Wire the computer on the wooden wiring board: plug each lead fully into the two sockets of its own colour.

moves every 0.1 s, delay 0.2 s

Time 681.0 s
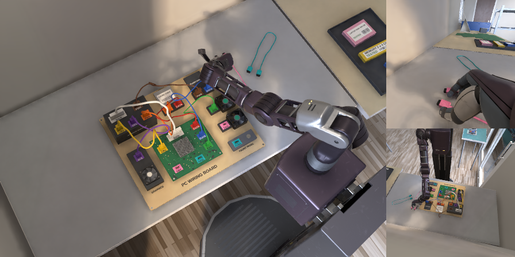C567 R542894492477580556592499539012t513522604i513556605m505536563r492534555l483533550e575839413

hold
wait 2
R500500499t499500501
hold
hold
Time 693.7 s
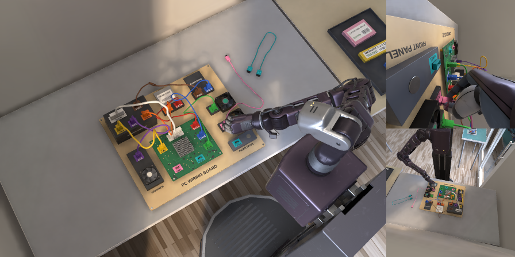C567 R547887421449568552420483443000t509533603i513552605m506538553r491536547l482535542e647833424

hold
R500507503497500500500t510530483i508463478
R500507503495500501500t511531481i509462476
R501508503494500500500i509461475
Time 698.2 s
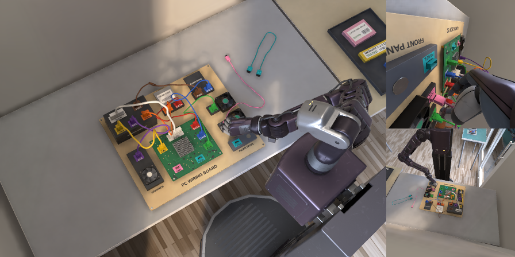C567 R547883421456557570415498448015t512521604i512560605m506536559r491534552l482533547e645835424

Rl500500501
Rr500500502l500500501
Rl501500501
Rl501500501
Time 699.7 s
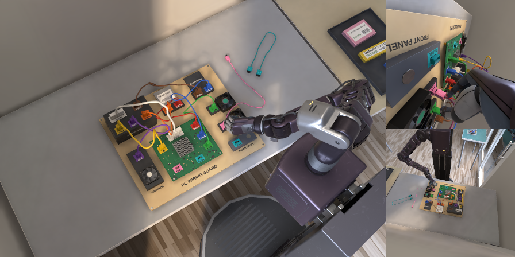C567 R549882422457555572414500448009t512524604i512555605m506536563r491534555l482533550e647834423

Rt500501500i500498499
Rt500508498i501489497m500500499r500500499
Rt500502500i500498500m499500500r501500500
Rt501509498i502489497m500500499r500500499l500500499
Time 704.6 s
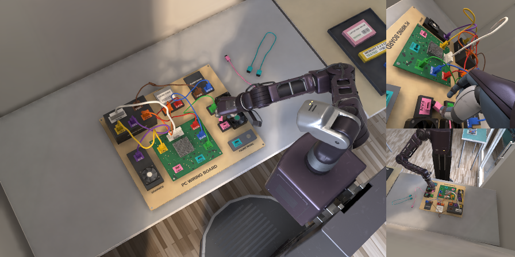C567 R543878424500599510400500500011t513523604i512555605m505537563r492534556l482533550e631829435

R496502504485509496500
R497503504486508496500
R498503504487507496500
R498503503489506497500
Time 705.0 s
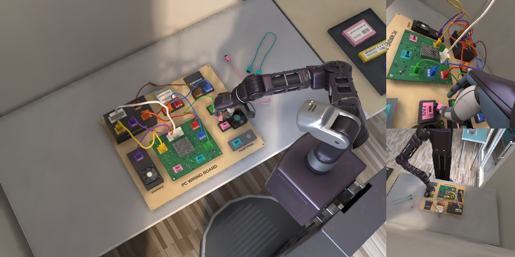C567 R542879425506599487401507512011t513523604i512555605m505537563r492534556l482533550e629828436

R498503503492505498500
hold
hold
R500500499
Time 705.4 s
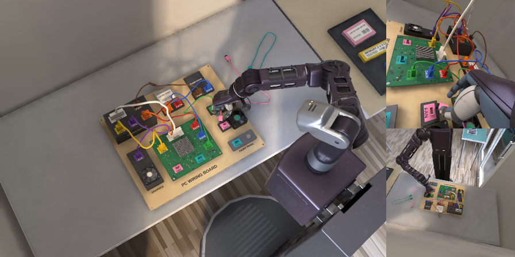C567 R542880427508597475402512518011t513523604i512555605m505537563r492534556l482533550e628828436

R500500499500500500500
hold
R499501499
R499505500
R498510502500499500500
R499516503500498500500
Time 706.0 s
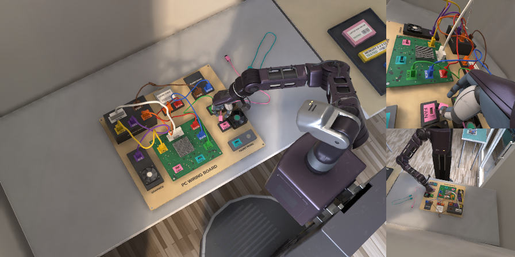C567 R542881427508596475402512518011t513523604i512555605m505537563r492534556l482533550e628828436

R500519504500498500500
R501516503
R501511502
R500506500
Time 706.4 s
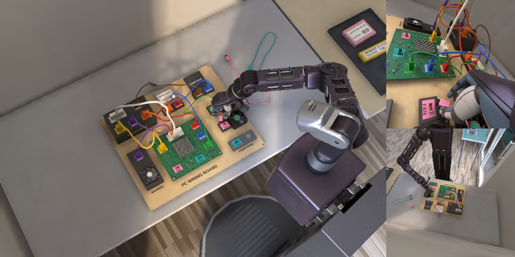C567 R541888428508596475402512515011t513523604i512555605m505537563r492534556l482533550e626830435

hold
R500503500
hold
hold
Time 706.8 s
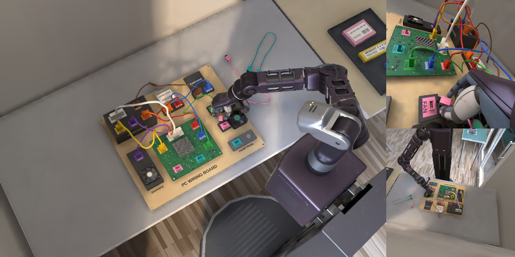C567 R542889428507597475402512515011t513523604i512555605m505537563r492533555l482533550e626831435

R500502500504501499500
R500501500507502498500
R500500499506502499500r500500501
R499500499
hold
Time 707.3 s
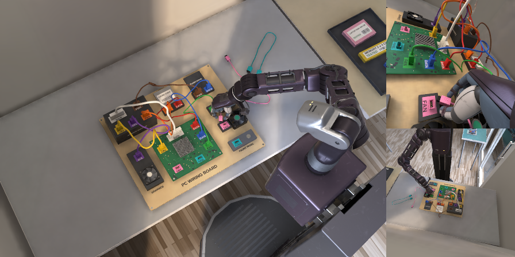C567 R542890429508598481402512517011t513523604i512555605m505537563r492534555l482533550e627831434

hold
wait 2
Rt500505500i501495500
hold
Ri501495500
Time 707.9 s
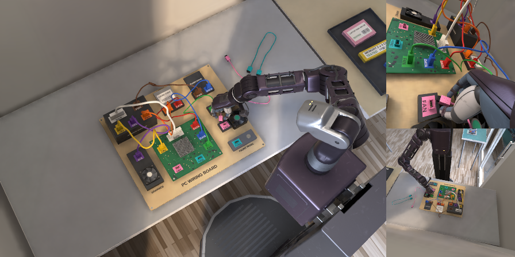C567 R542890429508598483402511518010t513523604i512555605m505537563r492533556l482533550e627831434

Rt499504500i500495500
Rt500503499i500496499
Rt501510497i502489496m500500498r500501498l501500499
Rt502516495i503484494m500500497r500500497l501500498
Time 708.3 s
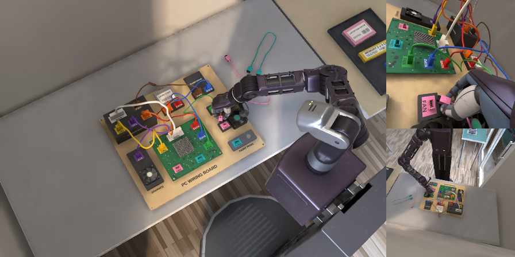C567 R542890429508598483402511518004t513527605i513551606m505537563r492533556l482533550e627831434

Ri503484494
R500498499t501511497i501490497m500500497r500500498l501500498
R500494499m500500497r500500498l501500498
R501489498r500500498
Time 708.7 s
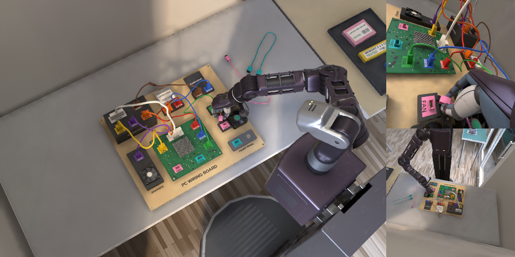C567 R542889429508598483402511518003t513528605i514549606m505537560r492533553l483533548e627831434

R502484496m500500497r500500498l500500498
R502485496
Rm500500498r500500498l500500498
Rm500500498r500500498
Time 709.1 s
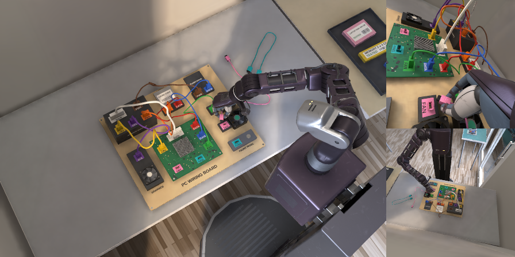C567 R542885428508598483402511518003t513528605i513550606m505537557r492533551l483533546e628830435

hold
hold
R500495497504498500500m500501498r500501499l500501499
R501492495508496501500
R502492494514494503500
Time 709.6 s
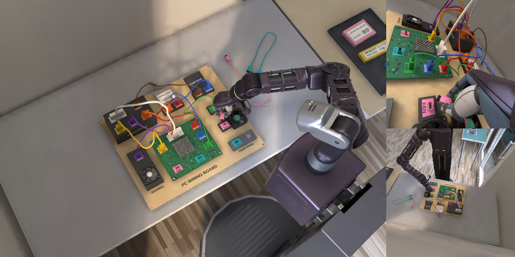C567 R543884428508598483402511518003t513528605i513550606m506537554r492533549l482533544e628829435

R502494494518492504500
R502495493519491505500r499501499l500501499
R502497493520491504500
R502498493520492504500
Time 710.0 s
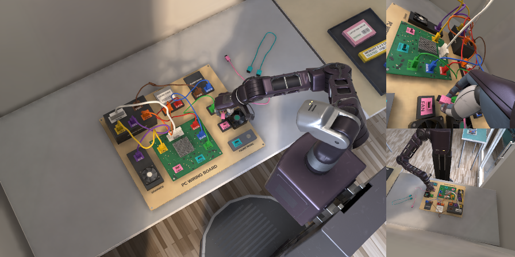C567 R543881426504600505401504510003t513528605i513550606m506538553r492534548l482534543e631830434

R502499493520492505500
R502499493520491505500r500501499
R502500493520491504500
R502500493519491504500e506506493
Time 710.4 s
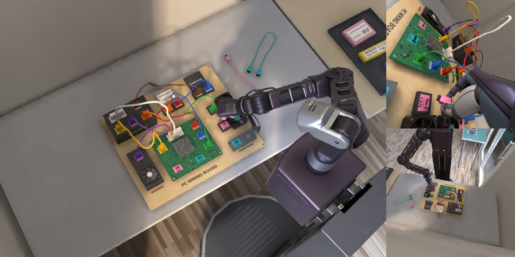C567 R544880425495594533400495498003t513528605i513550606m506538553r491535547l482535543e633833431

R502501493520491504500e507506492
R502502493520491505500e508507491
R502502494520492505500
R502503494520492504500
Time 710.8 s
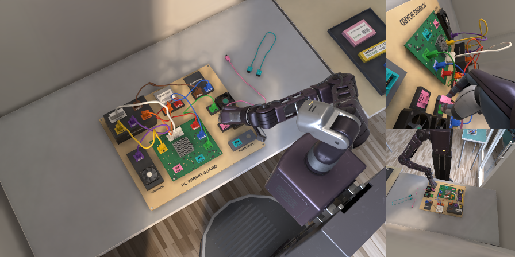C567 R545879423484581557402492483003t513528605i513550606m506538553r491536547l482535543e636836428

R502503495520492504500
R502505496518492504500
R501506497517492504500
R500506498513494503500
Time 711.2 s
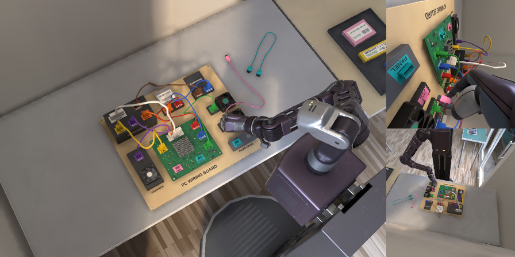C567 R545880422473563572405492471003t513528605i513550606m506538553r491536547l482535543e639839424

R500507498509496502500
R500505499
hold
hold
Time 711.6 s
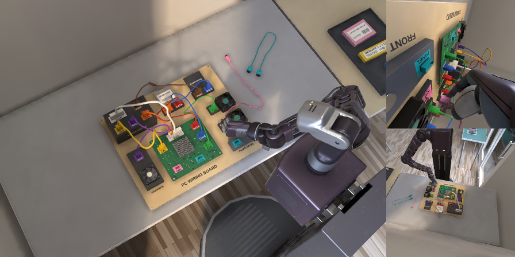C567 R546882421463547580408495461003t513528605i513550606m506538553r491536547l482535543e641841420

R500503501500493502500
R501506502500487503500
R502505502500489502500
R500502501
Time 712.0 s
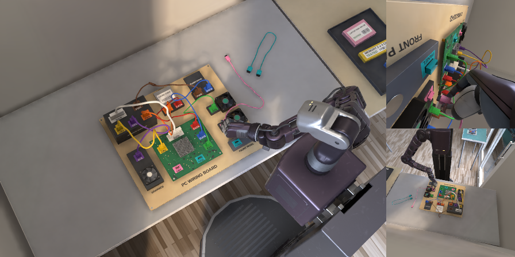C567 R545883421460546579410494458003t513528605i513550606m506538553r491536547l482535543e642840421

hold
hold
hold
R500500499
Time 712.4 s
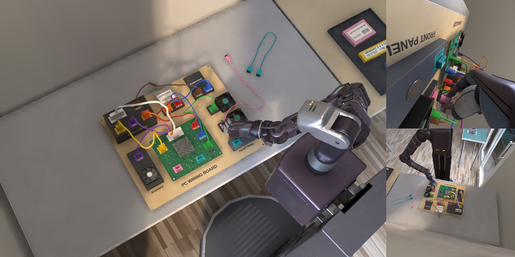C567 R546884422451545575414492449003t513528605i513550606m506538553r491536547l482535543e644838422

hold
R499502499
R499503499
R499503498
R500503498498500499500
R500503499496500498500
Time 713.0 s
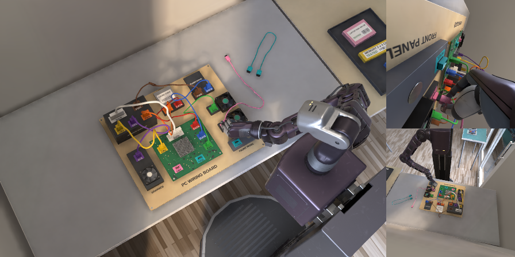C567 R546885421451545575414492449003t513528605i513550606m506538553r491536547l482535543e644838422

R500502499496500498500
hold
R500501499499500499500
hold
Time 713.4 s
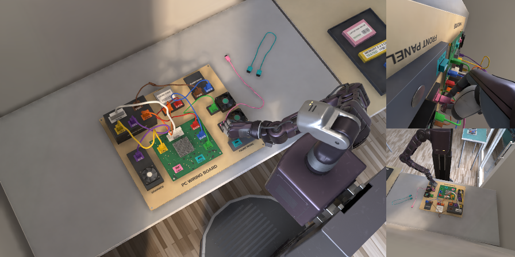C567 R546886421452549573414491450003t512528605i513550606m506538553r491536547l482535543e644838422

hold
Rt502512496i502487495
R500501499498500500500t503519493i504481492r500500501
R500502500496500500500t504527488i505473487
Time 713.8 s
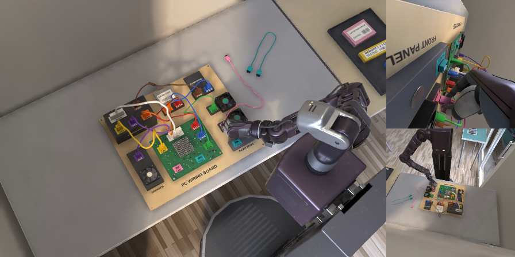C567 R546886421453550573414492450003t512528604i513550606m506538553r491536547l482535543e644838422

R500503500494500501500t505530485i506471484
R501503501493500501500t506532483i507468481r500501500
R501504501492500500500
R501505501492499500500
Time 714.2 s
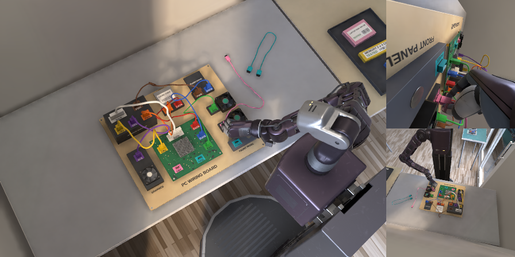C567 R546887421452554569414487450001t510530604i513550606m506538553r491536548l482535543e644837423

R502506501492499500500t508530484
R502506501492500500500
R502507501492500500500e502497501
R502508502492499500500t511528485e502497501
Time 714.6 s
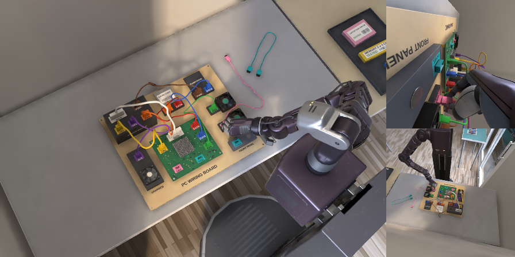C567 R546887421450560563415481451000t508531603i513551606m506538553r492536547l482535543e645836423

R502508502494499500500e502498500
hold
Rt509528486
hold
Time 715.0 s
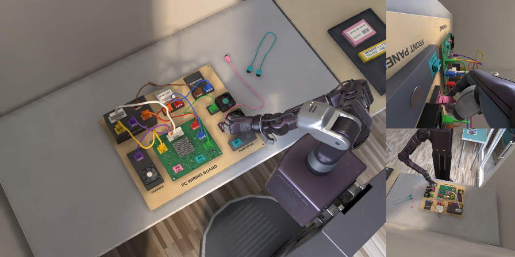C567 R546888421449564557416476452000t507533602i513551606m506538553r492536547l482535543e646835424

hold
hold
hold
R502506501497500499500t512525487
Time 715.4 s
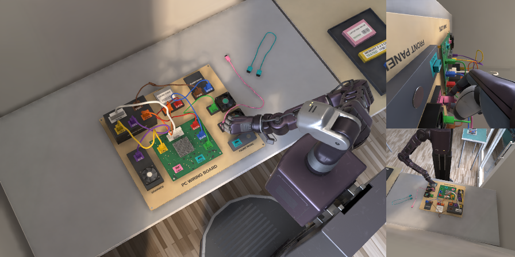C567 R546888421449564557416475452000t505535602i513553606m506538553r492536547l482535543e646835424

R502507501494500499500
R502507502492500500500
R502507502492500500500
R502508502493500499500
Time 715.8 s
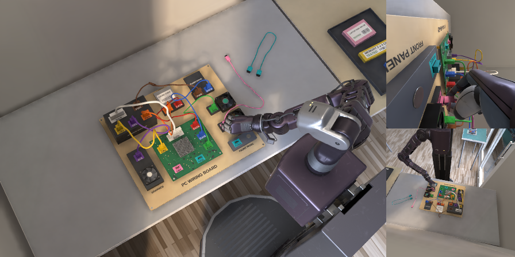C567 R547888421448566554416473453000t505535602i513553606m506538553r492536547l482535543e646835424

R503508501493500499500
hold
hold
R501507501
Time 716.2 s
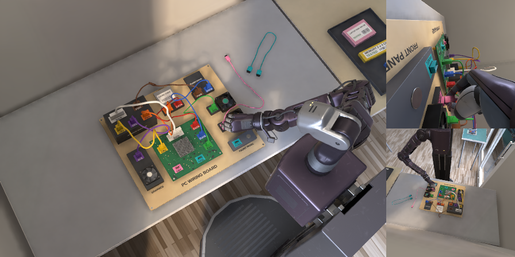C567 R547889421447571546417467456000t504537601i513554606m506538553r492536547l482535543e648834423

hold
R501507501500500498500t512520490i507465482r500500499
R500505500504500497500t512517492i506468484
R500503499509500495500t511515494i505470487
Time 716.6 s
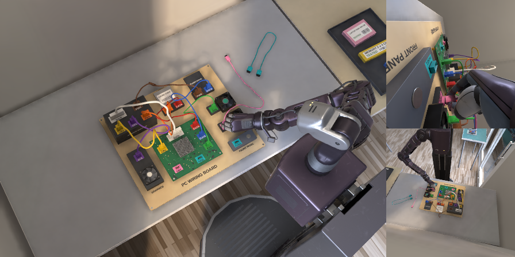C567 R547889422447571546417466456000t503538600i513554606m506538553r492536547l482535543e648835423

R499502499511501494500t511513495i505472488
R499502499512501493500t511513496i505473489
R499501499512501494500t510513496i504475490
R499500499511501494500t509513495i504476491
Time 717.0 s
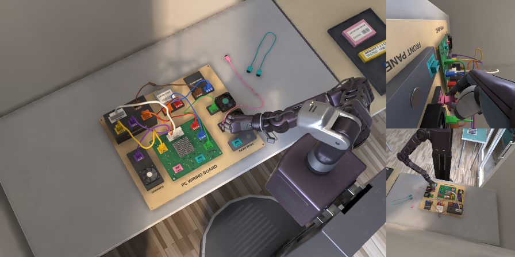C567 R547888421450568554415475453000t504536601i513554606m506538553r492536547l482535542e646833425

R499501499507501496500i504478491
R500501499503501498500t506515494i503479492
Rt505516494
R500502500t505515494
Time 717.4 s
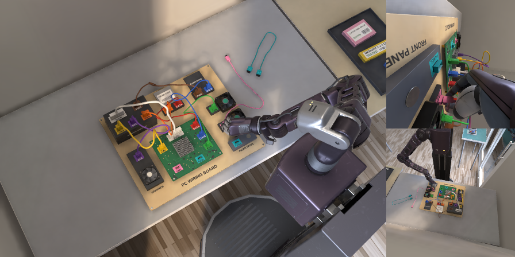C567 R546887421456563564413487452000t507533603i515552606m506538553r492536547l482535542e642834427

Rt504512496i503485495
R500500499t502504499i501495499
R500499498500500500500t501499500i500501500
R499499499t500497500i499503500
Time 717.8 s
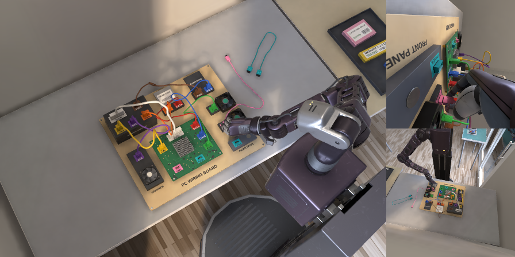C567 R546888421456563564413488452000t507532603i513552606m506538553r492536547l482535542e642834427

R498498499501500500500t500495500i499504499
R498495499505500501500t503490501i499506499m500499504r500499504l500499503
R499491499508499503500t505491501i500504499m500499503r500499503
R499490499510498503500i500502500m500499506r500498506l500498505
